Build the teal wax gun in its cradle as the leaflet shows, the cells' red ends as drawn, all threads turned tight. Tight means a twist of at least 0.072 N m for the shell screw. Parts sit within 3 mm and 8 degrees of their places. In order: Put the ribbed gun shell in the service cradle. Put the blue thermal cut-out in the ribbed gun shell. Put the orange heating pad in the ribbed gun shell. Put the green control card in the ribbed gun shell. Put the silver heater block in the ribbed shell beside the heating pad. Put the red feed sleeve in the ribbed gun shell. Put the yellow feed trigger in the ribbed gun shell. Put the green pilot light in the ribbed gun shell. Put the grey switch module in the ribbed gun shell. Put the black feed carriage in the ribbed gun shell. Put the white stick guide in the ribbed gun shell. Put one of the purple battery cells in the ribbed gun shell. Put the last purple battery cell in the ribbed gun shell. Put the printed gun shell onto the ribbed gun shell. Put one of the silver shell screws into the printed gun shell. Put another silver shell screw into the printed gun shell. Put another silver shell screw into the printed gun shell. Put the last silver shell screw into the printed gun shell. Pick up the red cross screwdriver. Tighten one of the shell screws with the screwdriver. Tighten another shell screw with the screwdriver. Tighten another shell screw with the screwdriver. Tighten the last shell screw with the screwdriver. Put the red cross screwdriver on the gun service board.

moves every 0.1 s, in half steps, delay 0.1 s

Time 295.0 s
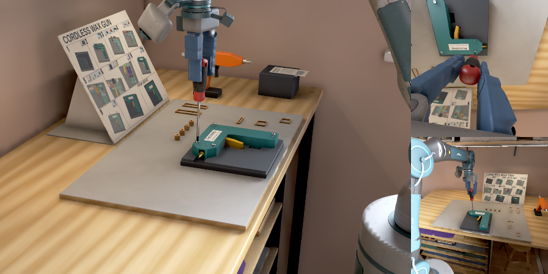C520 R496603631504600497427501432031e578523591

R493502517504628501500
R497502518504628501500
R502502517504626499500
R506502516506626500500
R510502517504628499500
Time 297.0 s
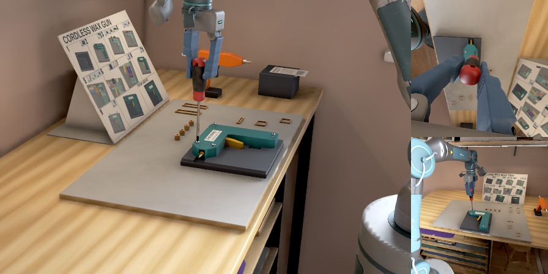C520 R495602634500600498405500532031e579523591

R507496481498376499500
R509498484498376499500
R514498485498378499500
R516496488498378499500
R519496491499376498500
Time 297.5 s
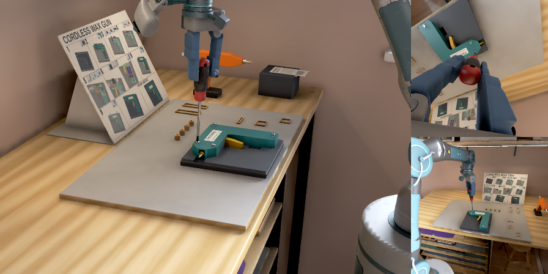C520 R497602630502600498427500431031e580522590

R520498495499376498500
R519498499501376498500
R520498501501378498500
R517498505499378498500
R516498511499376498500
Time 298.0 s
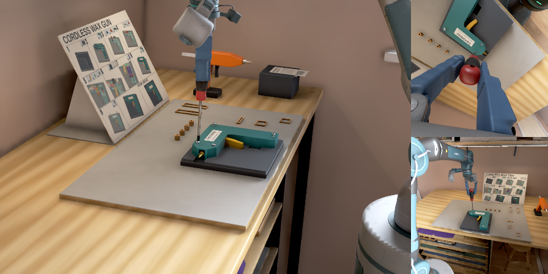C520 R501602630503600501527500404031e584520588

R513498514501376498500
R511498513501376498500
R506498514502376501500
R502498515502376501500
R500498515502378501500
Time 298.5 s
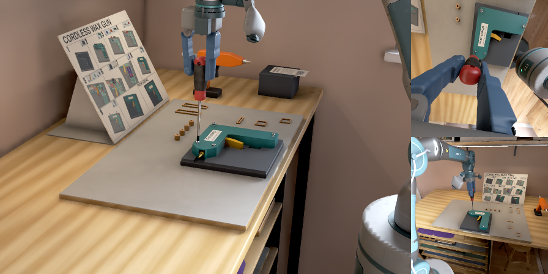C520 R503602634502600502598499480031e585520589

R497500510502386499500
R499502502504424501500
R504504495502476501500
R506502487502544501500
R505502483501594498500
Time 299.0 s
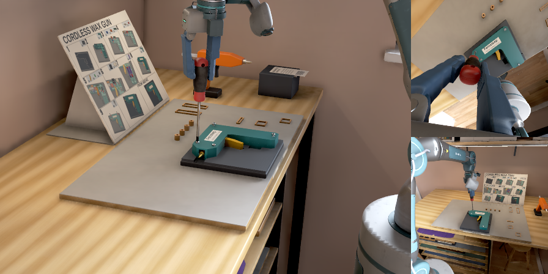C520 R503603634500600504599499514031e586519588

R501502480498622499500
R499502481498626501500
R494502484498628501500
R490502485498628501500
R487502488499628502500
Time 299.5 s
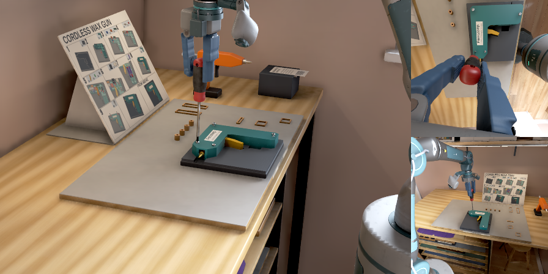C520 R502603631504600503566499425031e583520588

R486502490499626502500
R485502496501626504500
R484502500501628504500
R484502504501628502500
R486502506501628502500
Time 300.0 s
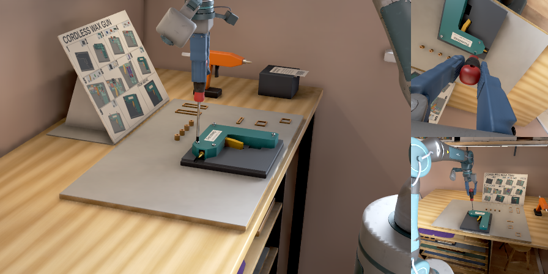C520 R498603630505600498463501407031e579523590

R489502509503628503500
R490502512503628503500
R494502515504626501500
R497502518504626501500
R501502519504628501500
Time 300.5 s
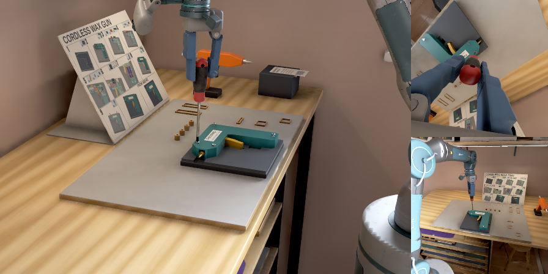C520 R495603633502600496400501491031e578524592

R505502518504628499500
R510502517504628499500
R513502514504628499500
R514502510504628499500
R512502508503618497500
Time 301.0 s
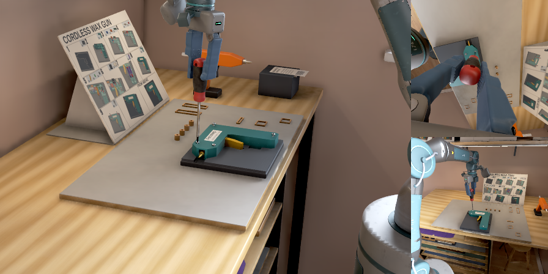C520 R497603637497600498448500585031e581522592

R509502505503578497500
R504502501502534499500
hold
R502502499
hold
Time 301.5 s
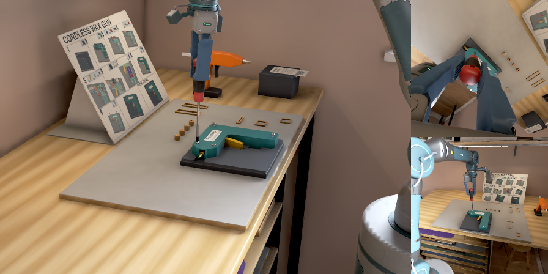C520 R498603637498600499480500598031e581522592

R501498498502496501500
R497492497502488501500
R493490494501460498500
R493494490500420500500
R492498485500390500500
R495498482499378502500
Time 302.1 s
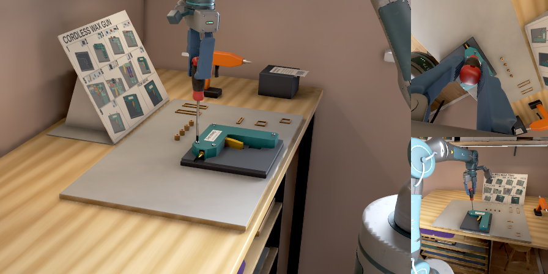C520 R496602636499600499444500583031e580523592

R497496481499376502500
R501498482498376501500
R505498483498378499500
R509498484500378500500
R513496483500376500500
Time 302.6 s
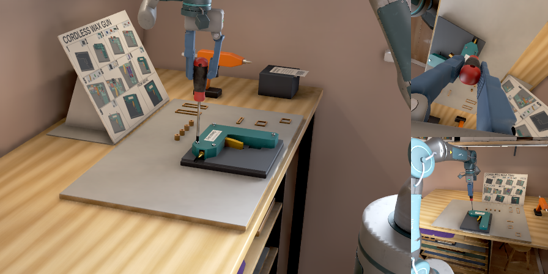C520 R495602632501600497401501490031e579523591

R514496485498376499500
R517496490499376498500
R518498495499378498500
R519498497501378498500
R519498499499376498500
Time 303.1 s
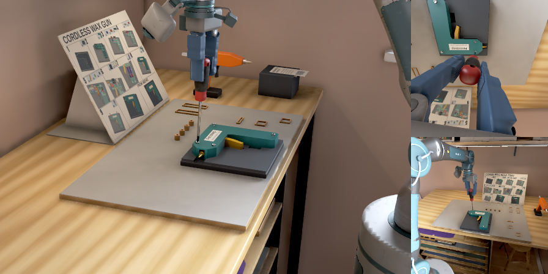C520 R499602630503600499463500407031e582521589

R518498503499376498500
R517498507501376498500
R516498511501376498500
R513498514501376498500
R508498517501378498500
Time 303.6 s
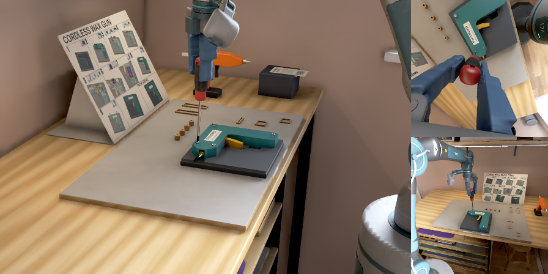C520 R503602632503600501566499425031e585520588

R504496516502378499500
R500498515504376499500
R499500512504376501500
R500502506502402501500
R502502499502448499500
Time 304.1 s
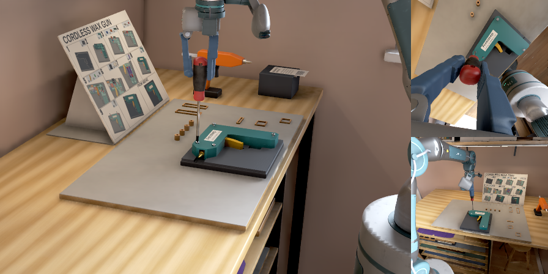C520 R503603635500600503598499522031e585520589

R505502491502510499500
R506502485501568498500
R505502483498604499500
R501502482498616499500
R497502482498618499500
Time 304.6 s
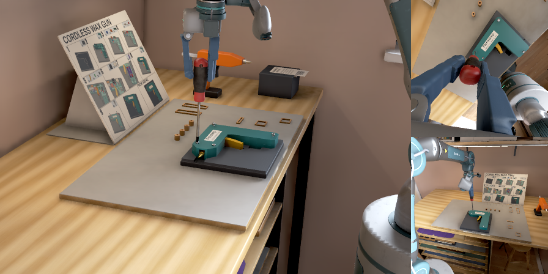C520 R503603633501600504599499485031e585519588

R494502484498618501500
R492502485499620502500
R489502489499620502500
R486502492499620502500
R487502496499618504500
